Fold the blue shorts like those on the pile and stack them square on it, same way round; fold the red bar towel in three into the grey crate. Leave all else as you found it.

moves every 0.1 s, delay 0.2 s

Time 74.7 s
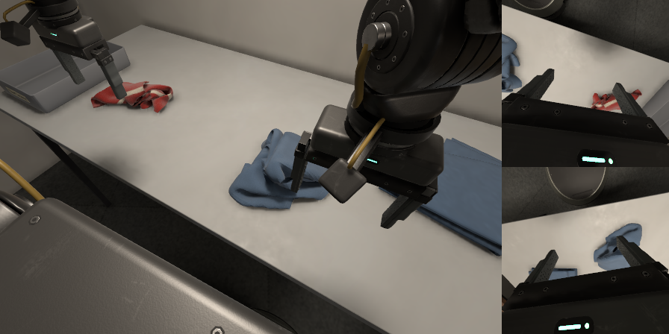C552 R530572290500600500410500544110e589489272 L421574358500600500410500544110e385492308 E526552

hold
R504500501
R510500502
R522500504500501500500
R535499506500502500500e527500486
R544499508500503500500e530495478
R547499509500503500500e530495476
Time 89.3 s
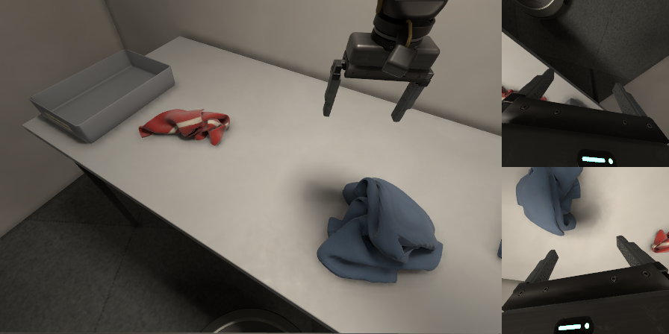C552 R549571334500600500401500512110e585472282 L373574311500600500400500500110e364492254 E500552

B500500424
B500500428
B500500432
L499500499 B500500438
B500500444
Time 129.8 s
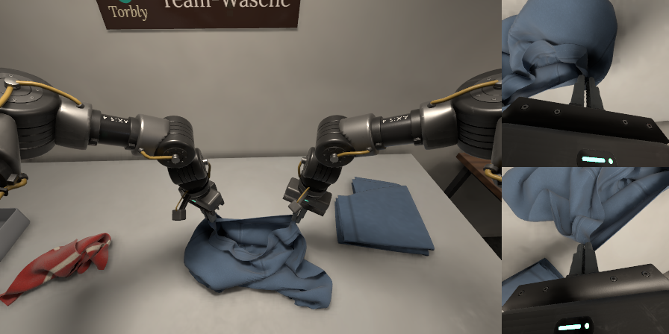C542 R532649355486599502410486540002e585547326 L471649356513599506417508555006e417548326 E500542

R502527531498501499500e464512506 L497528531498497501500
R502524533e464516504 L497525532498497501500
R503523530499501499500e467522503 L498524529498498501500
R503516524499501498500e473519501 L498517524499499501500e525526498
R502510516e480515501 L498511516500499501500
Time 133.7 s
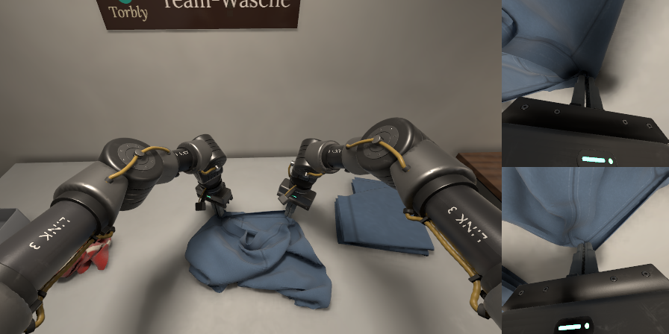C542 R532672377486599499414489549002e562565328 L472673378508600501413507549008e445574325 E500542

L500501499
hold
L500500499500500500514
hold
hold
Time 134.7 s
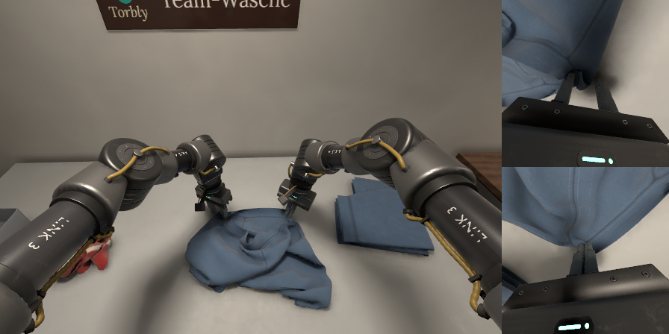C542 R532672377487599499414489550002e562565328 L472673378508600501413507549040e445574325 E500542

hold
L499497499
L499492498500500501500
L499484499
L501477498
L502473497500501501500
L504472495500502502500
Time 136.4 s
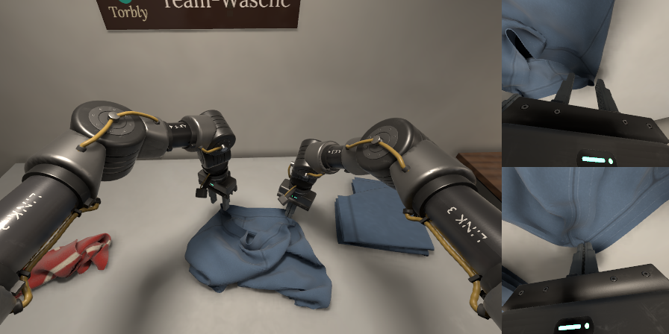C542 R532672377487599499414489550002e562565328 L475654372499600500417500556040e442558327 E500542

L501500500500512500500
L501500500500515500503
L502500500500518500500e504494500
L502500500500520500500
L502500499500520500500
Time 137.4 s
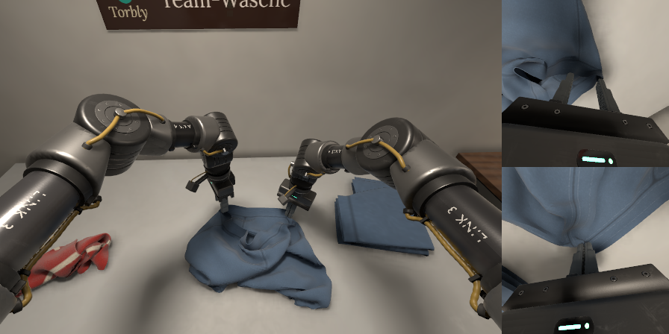C542 R532672377487599499414489550002e562565328 L476654372498600500460499592043e445556327 E500542

L502501499499519501500
L502501499499519501500e505504499
L502502499500520501500
L503500499500520500500
L503499499499520500500e503500500
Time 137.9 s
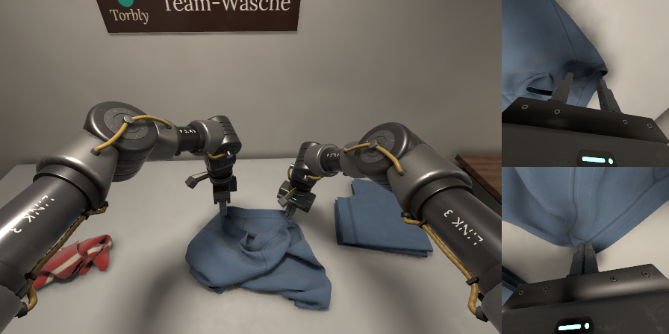C542 R532673377487599499414489550002e561566328 L477655372498600500491500600046e446557327 E500542

L502501498499520501500
L502501499500519501503e503504500
L502501499500519501500
L502502499499519501500
L503501499499520501500e506501499
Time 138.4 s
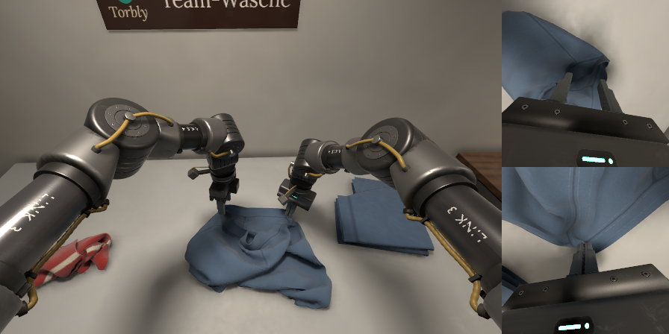C542 R532672377487599499414489550002e562565328 L478655371496600500529501596049e447557327 E500542

L502501499499520501500
L503501498499520501500e503505499
L503501499499520501500
L503503498499520501500
L502504499499520501500e505505499
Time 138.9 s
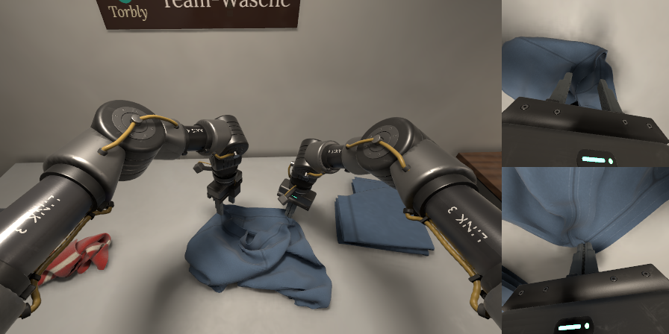C542 R532672377487599499414489550002e562564328 L480655371495600500558503582049e450557326 E500542

L502506498499519501500e504506498
L502508498500519502500e505509499
L502510498500519502500e505509498
L503511498500519502500e505512498
L503510498500518503500e507510497
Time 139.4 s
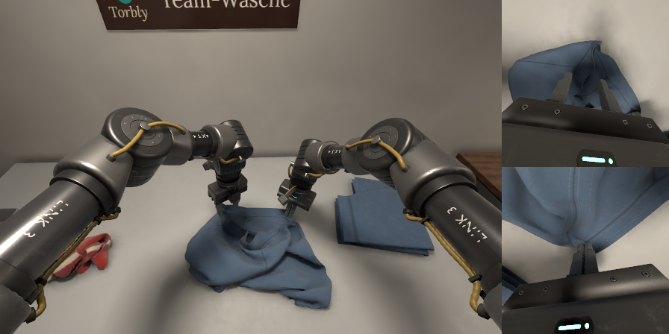C542 R532672377487599499414489550002e562565328 L481659370492600501584506554049e453561326 E500542

L502508497500513502500
L501504499500509501500
hold
hold
L500500500
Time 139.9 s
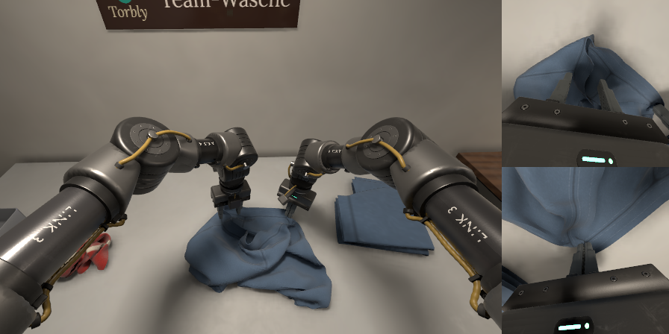C542 R532672377487599499414489550002e562565328 L482662369490599502593509535049e455564325 E500542

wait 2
L500503499
L500506498
L499510497500500501500
L499514496e502515498
L499516496e500517497
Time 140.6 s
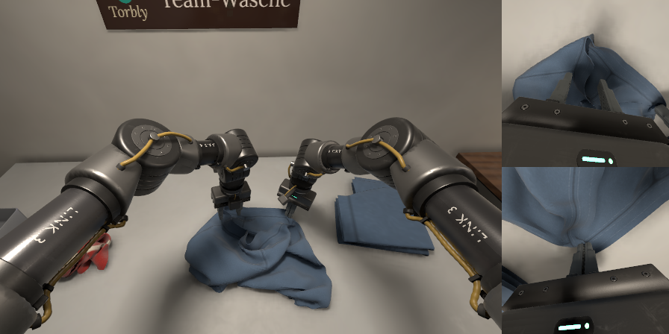C542 R532672377487599499414489550002e562565328 L482663369490599502593509535049e455565325 E500542

L499515496
L499512497
L500509498
hold
hold
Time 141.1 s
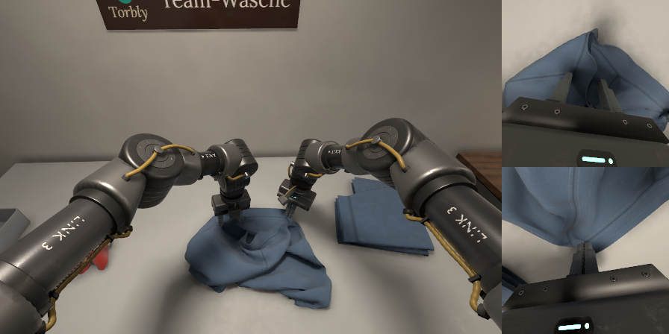C542 R532672377487599499414489550002e562565328 L481671367489599502593510535049e455571324 E500542

hold
hold
L499500500500500500493
hold
hold
hold
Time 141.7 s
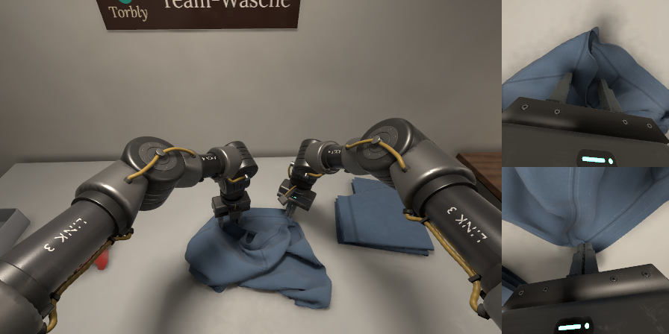C542 R532672377487599499414489550002e562565328 L481672367489599502593510535042e456572324 E500542

L500500499500500500491
hold
hold
hold
L500499500500500500490
L500499500500500500490
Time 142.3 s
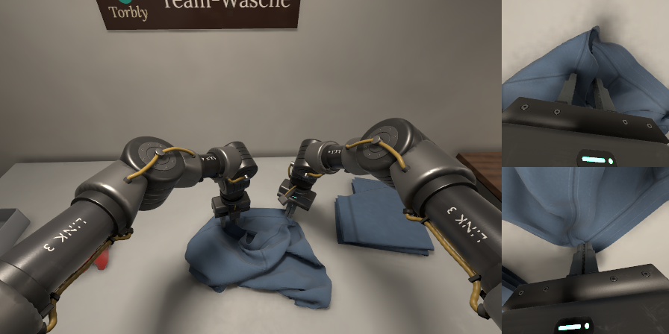C542 R532672377487599499414489550002e562565328 L481672367489599502593510535033e455572324 E500542

hold
L500500500
L500500500500500500490
L500500500500500500490
L500500500500500500490
L500500500500500500504
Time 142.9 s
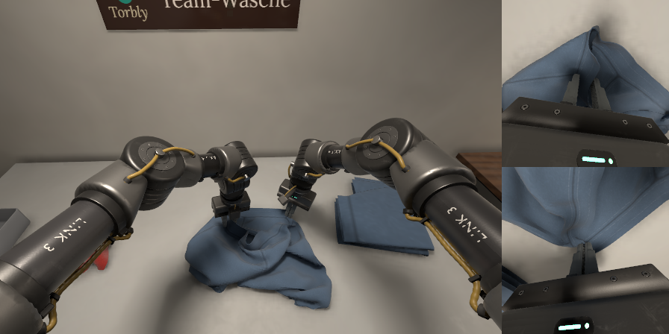C542 R532672377487599499414489550002e562565328 L481672367489599502593510535013e455572324 E500542

L501500499500500500495
hold
L500500500
hold
L500500500500500500503
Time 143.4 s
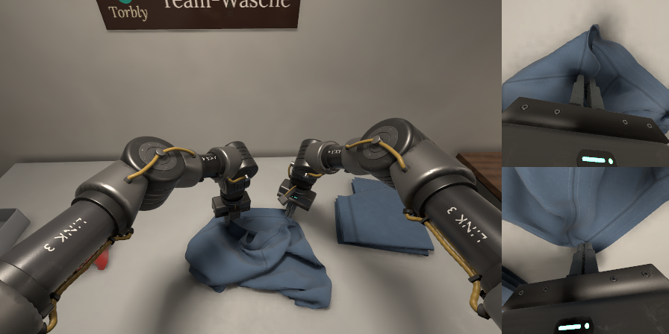C542 R532672377487599499414489550002e562565328 L482672367489599502593510535007e456572324 E500542

hold
L500500500500500500495
hold
hold
hold
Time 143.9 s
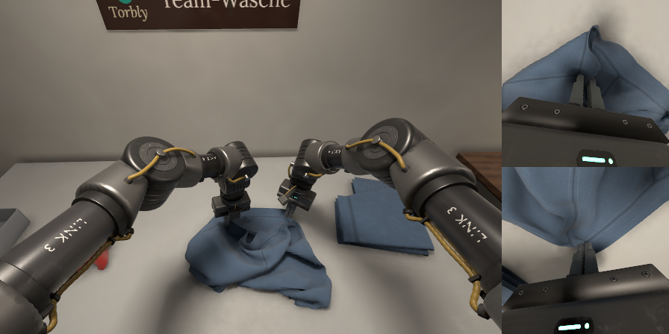C542 R532672377487599499414489550002e562565328 L481672367489599502593510535009e456572324 E500542

hold
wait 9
R500495499 L497495499500501499500
R501488498501500500500 L494488499501502498500
R502476497502500499500 L488477500501503496500
R502468495502500499500 L484469499501505495500
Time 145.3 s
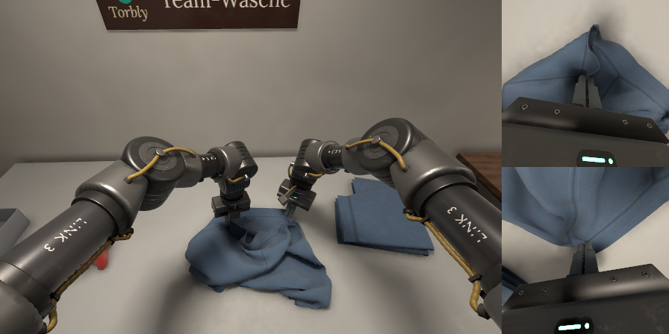C542 R532671376487599499414489550002e563562328 L481671367490599503593509535002e452570325 E500542

R503461494503500499500 L481462499502506494500
R504460493503499499500 L482460498502507494500
R503459493503499499500 L483459498502506494500
R503459493503499499500 L484459499502506495500
R503459492503499499500 L485459499502506496500
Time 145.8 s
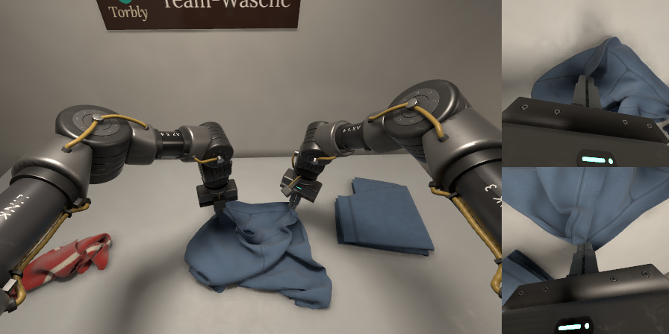C542 R534654374488599504413488548002e570544328 L473654366499600507597499526002e429555327 E500542

R503459492503499500500 L487460499502505498500
R502459490502499500500 L489459498503505499500e479468493
R503458490503498500500 L490458497503505499500
R503457488503498500500 L490457495503505499500
R502457487503498500500e520473486 L490458493503505499500
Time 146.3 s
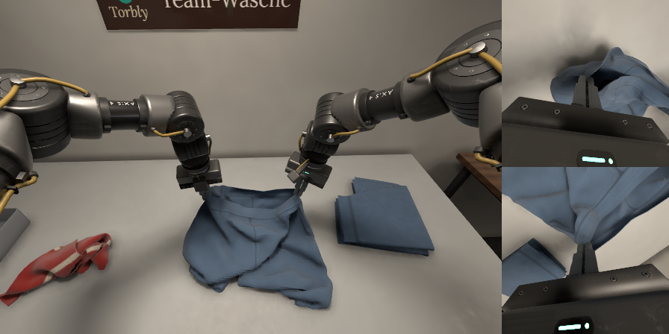C542 R535633370489599509412486546002e577525323 L466633366505599512598493516002e416539324 E500542

R502458487503498500500 L491458492503505499500
R503458488503497500500 L492458492503504500500
R503457488503497500500 L493457493503504500500
R502457489503497500500 L494457493503504500500
R502457490503497500500 L495456493504503500500e490470485
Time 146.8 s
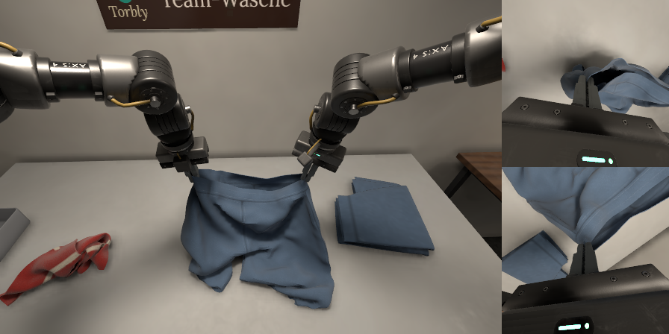C542 R537611364488598515410483541002e586510314 L461611362507598517599492508002e406525318 E500542

R501457492503497500500 L495457494504502500500e492469484
R501456494504498500500 L497456495503502500500e496465482
R502456496504498499500 L498456496503502500500e498466481
R502457497504497500500 L499456497504502500500e498470481
R501456497504497500500 L499456498504501499500e497475482
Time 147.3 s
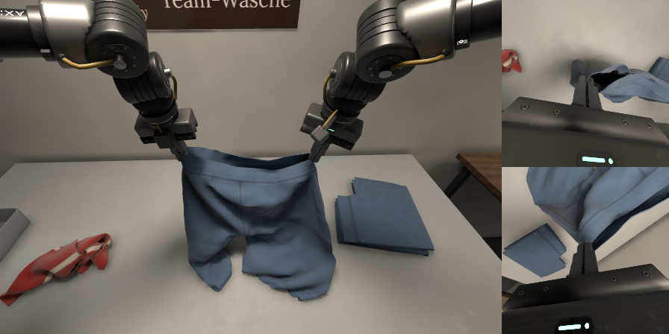C542 R538589360487597521409481536002e590496304 L459589359508597523600491503002e403510309 E500542

R501456497504497500500 L499456498504501499500e499474481
R501456498504497500500 L498456498504501500500e502470478
R500455499504497501500 L498455498504501500500e504471478
R501455499504498501500 L500455498504501500500e504476480
R501457499504498501500 L500457499504501500500e505478480
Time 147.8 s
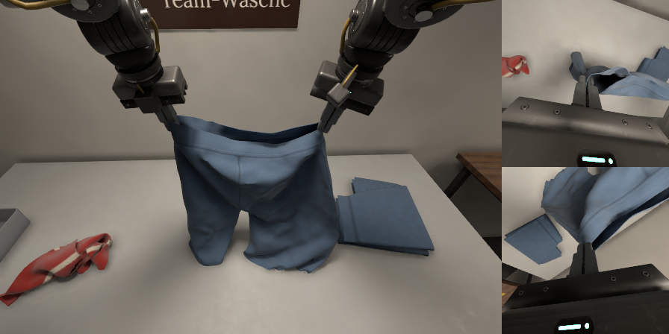C542 R538567358486595527407478529002e591486293 L458567358509595529600490500002e403495299 E500542

R500460500504497501500 L500459500504501500500e507475478
R500469500503498501500 L500469500503500500500e506480482
R500479500502499500500 L500480500502500500500e504488489
R500491500 L500491500
R500497501
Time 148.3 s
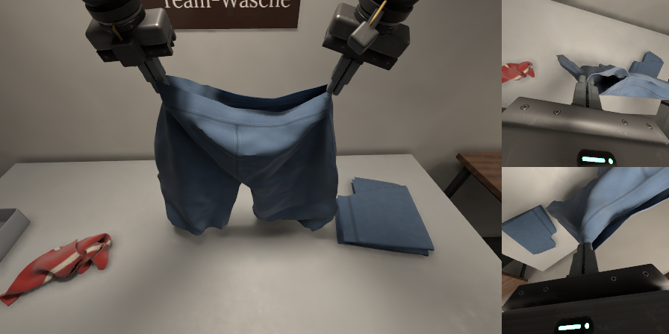C542 R538548358483593532406475524002e591480286 L458548358510593535599490498002e406486291 E500542

hold
hold
hold
hold
R500499499
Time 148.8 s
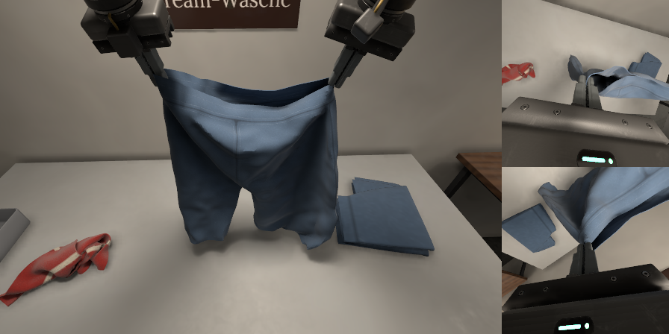C542 R538547358484593532406475524002e591479285 L458547358510593535600490498002e406485290 E500542

R500499499 L499499499
hold
hold
hold
hold
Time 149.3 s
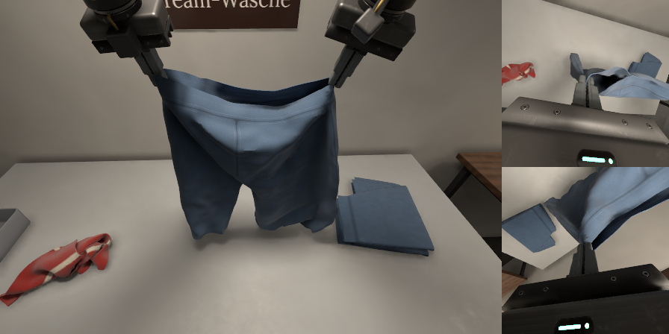C542 R538547358483593532406475524002e591479285 L458546358510593535600490498002e406485290 E500542

hold
hold
hold
hold
hold
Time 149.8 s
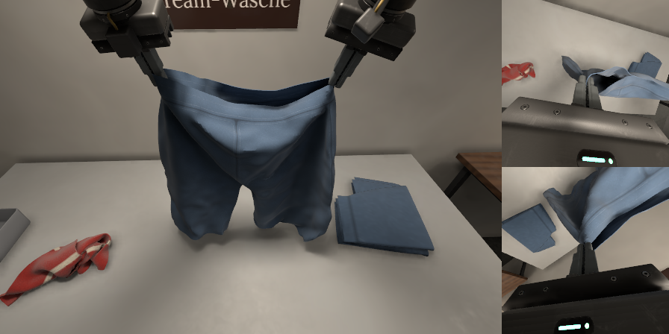C542 R538546358483593532406475524002e591479285 L458546358510593535600490498002e406485290 E500542

hold
hold
hold
hold
hold
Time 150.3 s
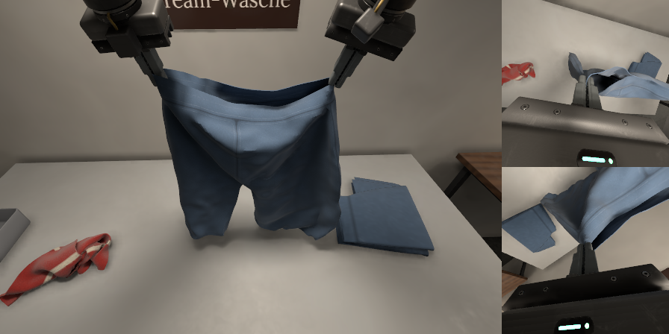C542 R538546358483593532406475524002e591479285 L458546358510593535600490498002e406485290 E500542

hold
hold
hold
hold
hold
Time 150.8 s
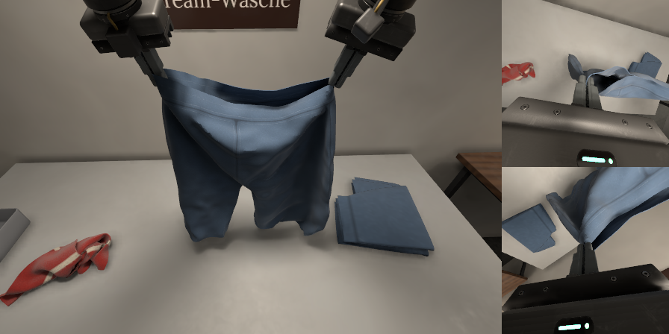C542 R538546358483593532406475524002e591479285 L458546358510593535600490498002e406485290 E500542

hold
hold
hold
hold
hold
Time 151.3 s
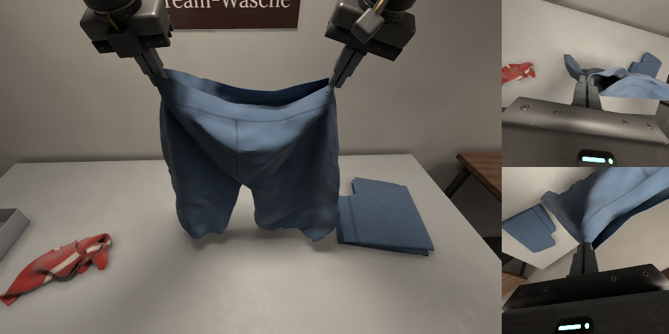C542 R538546358483593532406475524002e591479285 L458546358510593535600490498002e406485290 E500542

hold
hold
hold
R501499499 L499499499
R503499499 L497499499
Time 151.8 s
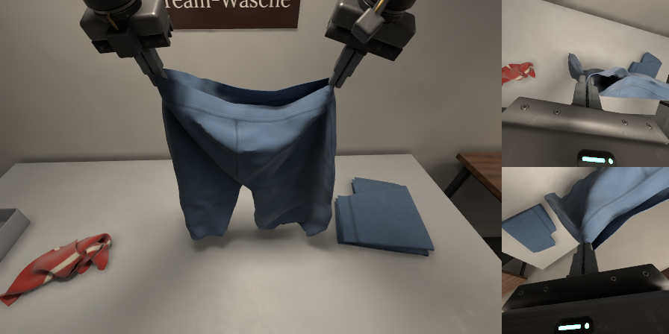C542 R538546358483593532406475524002e591479285 L458546358510593535600490498002e406485290 E500542

R505499500e502498495 L496499499
R505499500e501497494 L495499500
R504499499e501497495 L495500500
R504500499e502498496 L495500500
R505500500e502498496 L495500499
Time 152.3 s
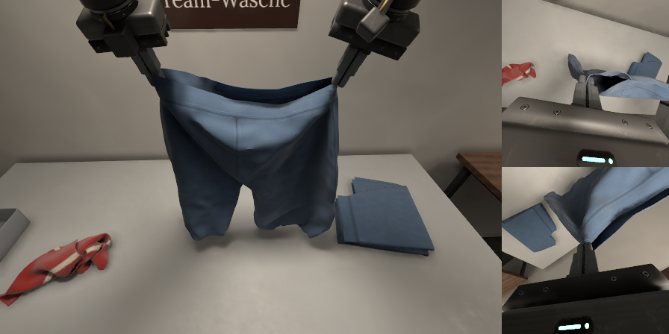C542 R540546358483593532406475524002e591478283 L456546358510593535600490498002e405485289 E500542

R505500500e502498495 L495499499
R505499499e502498495 L495499500
R505499499e502498496 L495499500
R506499500e502498496 L495499499
R499500500e500501501 L501500499
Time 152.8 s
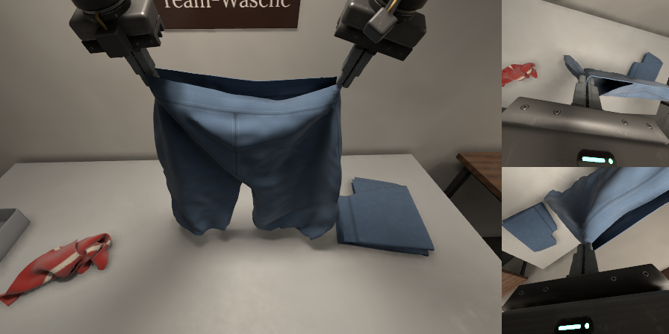C542 R542546358483593532406475524002e592477281 L454546358510593535599490498002e403486289 E500542

Re499501502
hold
L500499500
hold
hold
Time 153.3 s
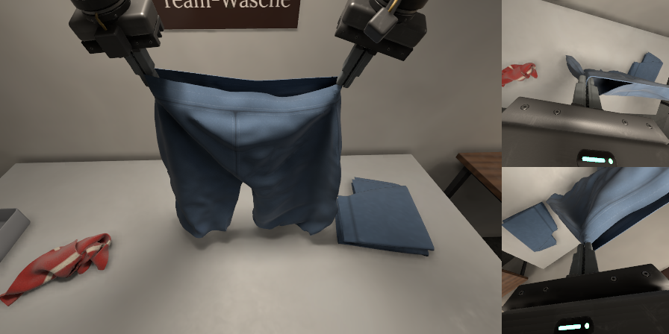C542 R542546358483593532406475524002e592478282 L454547358510593535599490498002e403486289 E500542

hold
hold
hold
hold
hold
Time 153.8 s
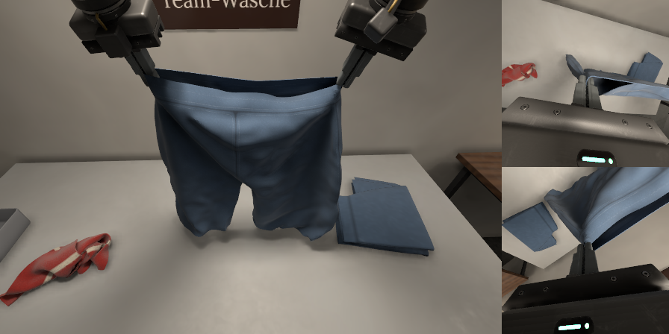C542 R542546358483593532406475524002e592478282 L454546358510593535599490498002e403486289 E500542

hold
hold
hold
hold
hold
